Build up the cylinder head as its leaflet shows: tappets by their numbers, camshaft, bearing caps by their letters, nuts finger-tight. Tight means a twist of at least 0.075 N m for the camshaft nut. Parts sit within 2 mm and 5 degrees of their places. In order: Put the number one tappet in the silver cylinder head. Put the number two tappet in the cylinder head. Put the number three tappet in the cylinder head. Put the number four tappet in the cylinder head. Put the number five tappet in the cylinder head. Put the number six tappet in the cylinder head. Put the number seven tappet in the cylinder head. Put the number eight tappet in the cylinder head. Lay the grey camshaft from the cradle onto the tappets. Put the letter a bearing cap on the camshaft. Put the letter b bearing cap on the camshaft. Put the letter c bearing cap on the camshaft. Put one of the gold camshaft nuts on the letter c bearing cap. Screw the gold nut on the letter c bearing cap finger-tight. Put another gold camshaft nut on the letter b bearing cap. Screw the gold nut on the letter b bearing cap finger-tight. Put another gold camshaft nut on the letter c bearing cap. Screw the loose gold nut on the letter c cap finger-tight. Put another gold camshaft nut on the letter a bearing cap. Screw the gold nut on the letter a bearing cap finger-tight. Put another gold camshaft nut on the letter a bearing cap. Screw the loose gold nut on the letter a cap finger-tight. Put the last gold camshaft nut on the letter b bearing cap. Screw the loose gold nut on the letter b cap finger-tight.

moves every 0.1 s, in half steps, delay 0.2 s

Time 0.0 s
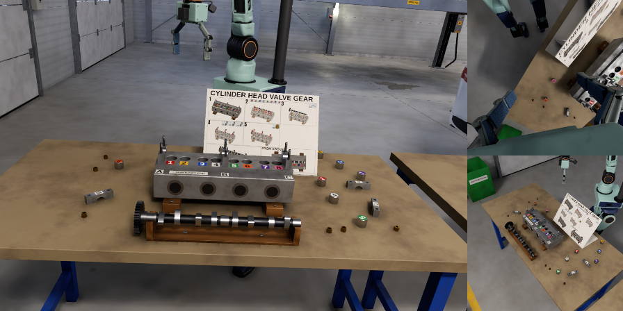C523 R464548591500600500578500438138e502459668

hold
R500494500
R500480500e500482500
R500464500e500464500
R500456500e500456500
R500460500e500458500
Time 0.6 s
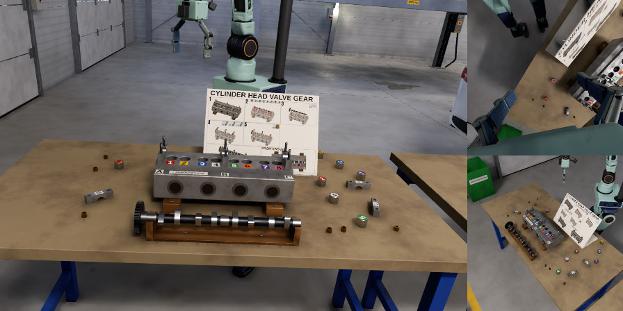C523 R464544591500600500578500438138e502455668

R500470500e499462498
R500486500
hold
hold
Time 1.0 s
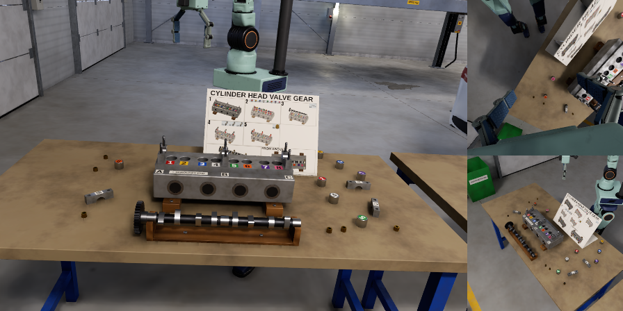C523 R464537591500600500578500438138e502448668

hold
R500500500
hold
B503500506
B507499517
B512499530
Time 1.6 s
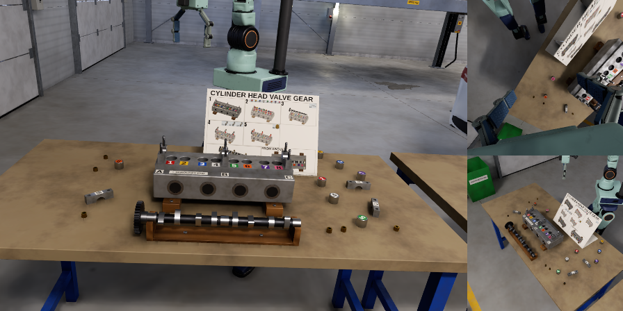C523 R464537591500600500578500438138e502448668

B517498541
B522498552
B525498561
B528498568
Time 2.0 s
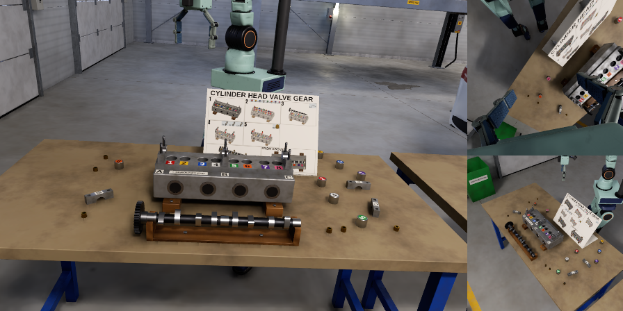C523 R469537582500600500584500446138e499448661

B530498572
B532498576
B532499578
B531499576
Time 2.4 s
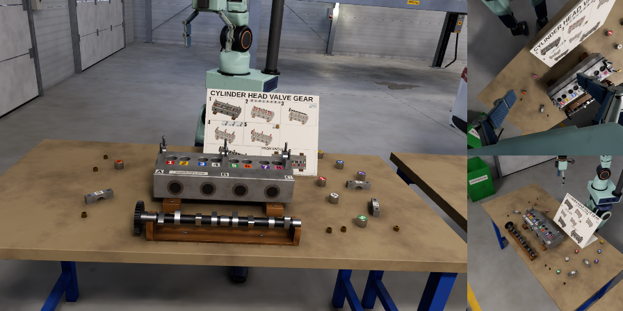C523 R484537565500600500593500464138e497448648

B530498573
B528498568
B526498563
B522498553
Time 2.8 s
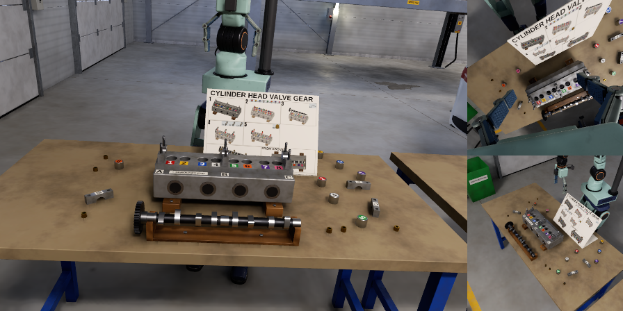C523 R503537551500600500599500486138e497448635

B519499545
B514499534
B509499521
B504499509
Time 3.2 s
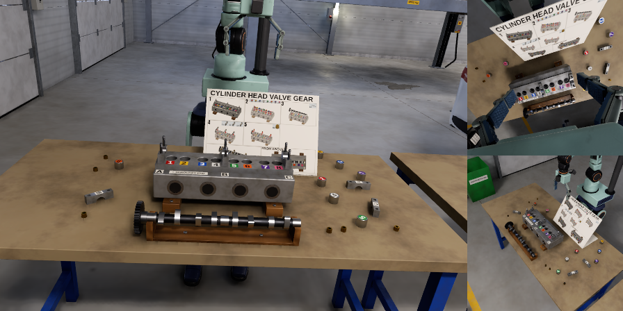C523 R518537543500600500600500502138e499448626

hold
hold
hold
hold
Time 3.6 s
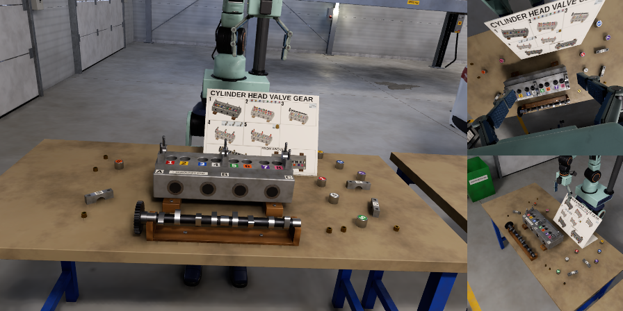C523 R521537542500600500600500504138e499448625

R517486500500498500460
R539476500500496500460
R568486500500496500460
R585512498500496500460
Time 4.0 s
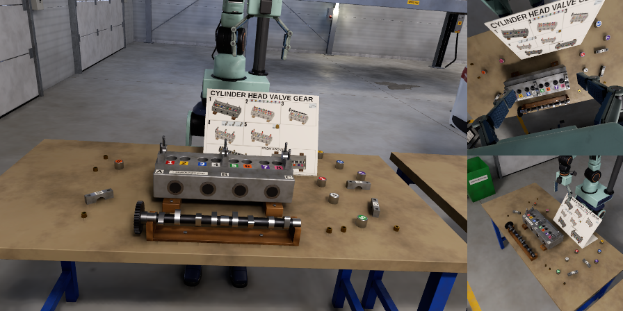C523 R523535543500600500600500505135e500448625

R590542497500494500460
R577566499500492500460
R568582497500492500460
R560588496499494498473
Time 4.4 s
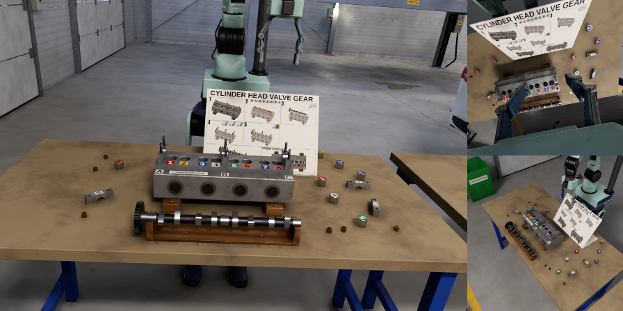C523 R540540542500600500600500509082e502450617

R557592498499494498500
R552592499499494498500
R551594497499494498500
R550594495499492498500
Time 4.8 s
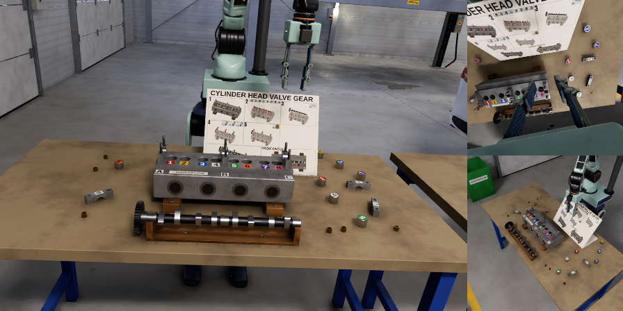C523 R553559542499600500599501514048e506454605

R549594498500492500500
R549594498500494500500
R548594496499494498500
R550594495499494498500
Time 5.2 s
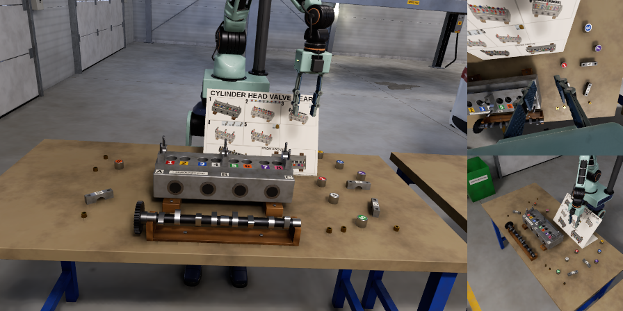C523 R564580542499600501598501519048e514463592

R551594497499494498500
R548592496497492499500
R547594498497492499500e546562457
R545592496499494498500
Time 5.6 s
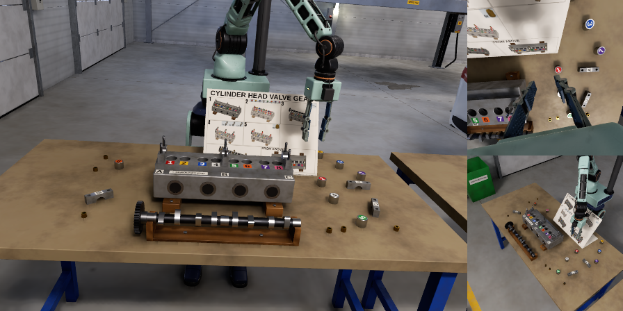C523 R575600541500600501597500524048e525475581

R539590498499494498500
R531582499499494498500
R516558499
R504536499
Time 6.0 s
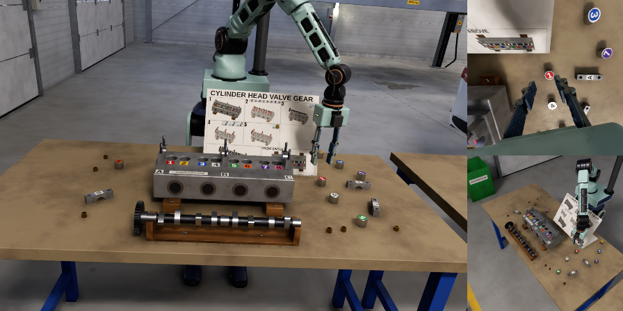C523 R584620540499600501596501529048e534489573

R502514499
R500504500
hold
hold
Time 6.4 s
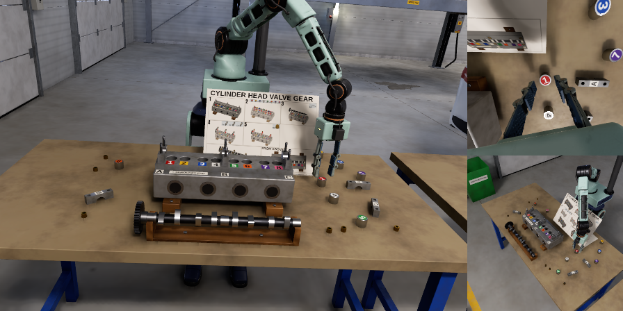C523 R586627540500600500596500529048e536492572

hold
R500514500
R501526502498498501489
R501528502
R501518502
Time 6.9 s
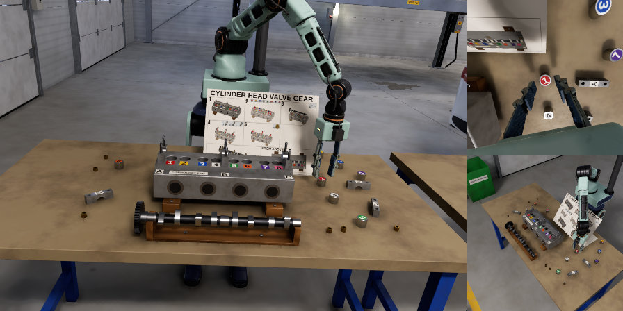C523 R586629540500600500596500530048e537494572

hold
R500502500
hold
R500500500500500500463
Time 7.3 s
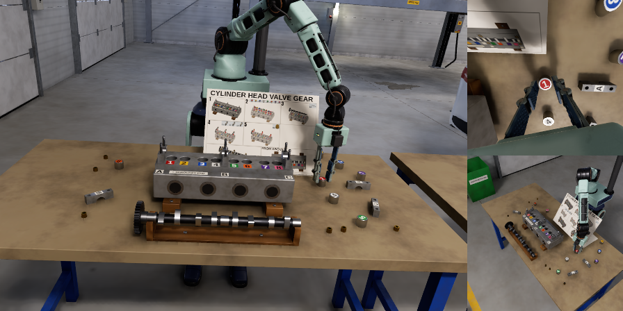C523 R586632541500600499595501530037e538495571

hold
hold
hold
hold
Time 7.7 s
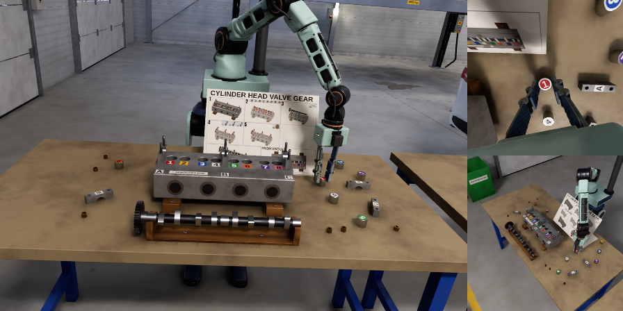C523 R586632541500600499595501530030e538495571

hold
hold
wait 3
R500476500
R494448499500496500500
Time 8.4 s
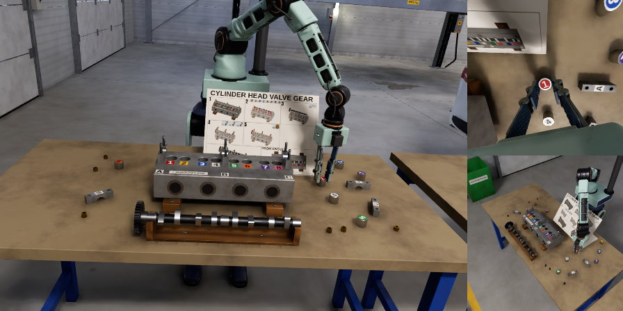C523 R586632541500600499595501530029e538495571

R470426498500486500500
R446418498500476500500
R425422493503472501500
R413430489503470501500
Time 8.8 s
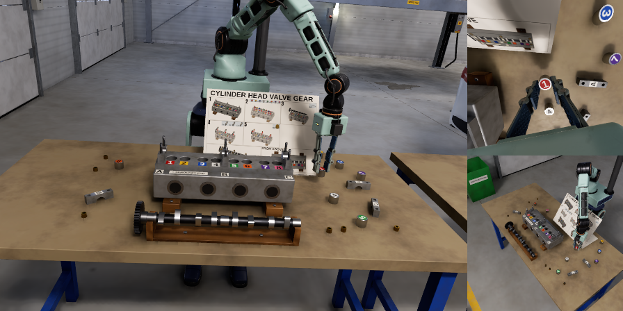C523 R580619540500600498592501539029e530484575

R406438486503470501500
R405442484501472502500e415458516
R403446481501472502500
R403450478501472502500
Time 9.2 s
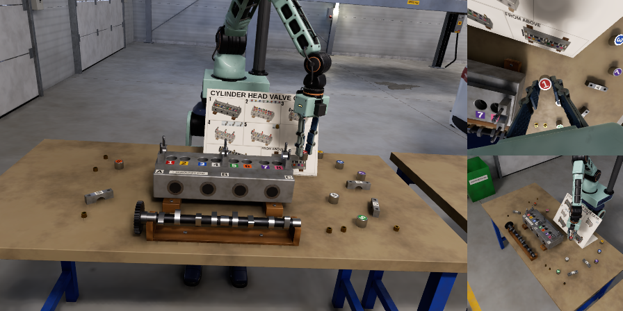C523 R560604537500600499581501558029e512473578

R399450476501472502500
R403454478501472502500
R402456477500472500500
R401458475500472500500
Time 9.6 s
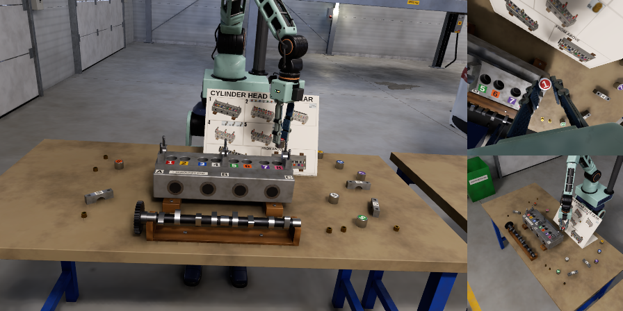C523 R536592531500600499565501576029e496467584

R399460472501470502500
R399462469501470502500
R398466470501472502500
R399468472500472500500
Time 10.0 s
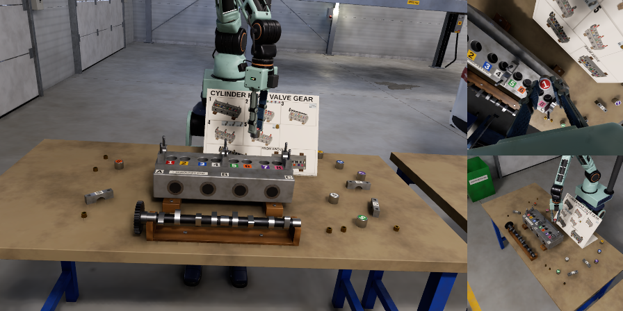C523 R517585526500600499549501587029e484464590

R398472470500472500500e446508512
R395476469500470500500e444514506
R394484468501470502500e448518501
R396490467501472502500
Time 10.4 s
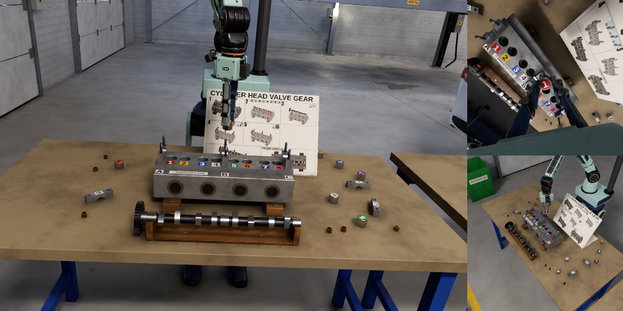C523 R491578518500600499527501596029e472465593

R396500467498472501500
R397512468498472501500
R410532474498474501500
R425554478499476503500
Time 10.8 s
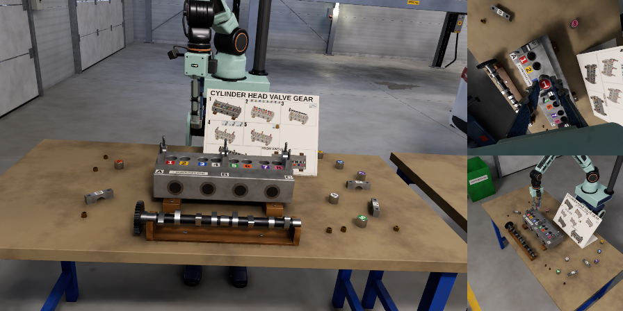C523 R472578512500600500509500600029e461471591

R456572489500484500500
R486574497500494500500
R500560500498498501500
R503540501
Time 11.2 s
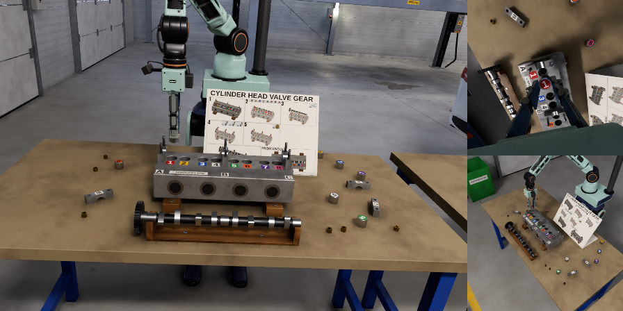C523 R461592509501600500497500600029e454480586

R501520502
hold
hold
hold
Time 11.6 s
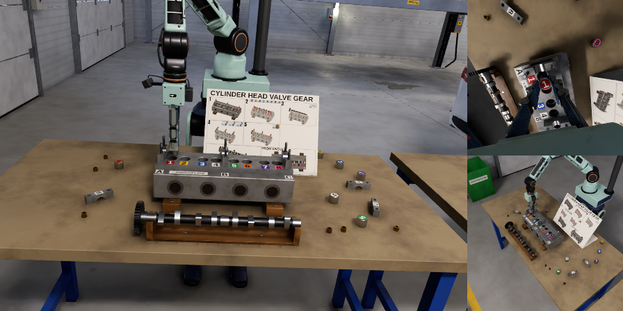C523 R461597509500600499496501600029e454482584

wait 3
R499500498
R495502496
R491504497
R491504497
R493506497
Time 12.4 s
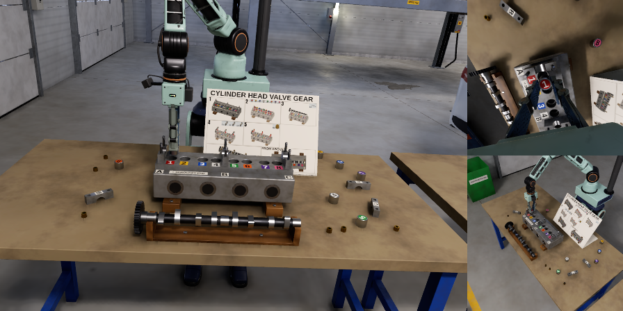C523 R461598509500600499496501600029e453483584

R496510498
R500512500
R500510500
R500510500
